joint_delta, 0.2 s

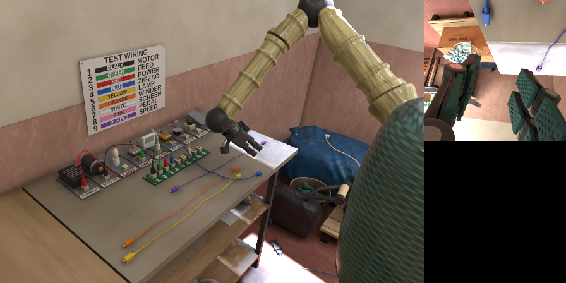R joints 128 27 30 118 -70 -92 9, 565 -318 138, -34 -68 -65, 83 -54 13, 46. Torso joints 680. Base. Camera 239 750 773, 36 -79 -50, -89 -46 7

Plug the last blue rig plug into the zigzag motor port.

R477485479517485478463505 B500500500
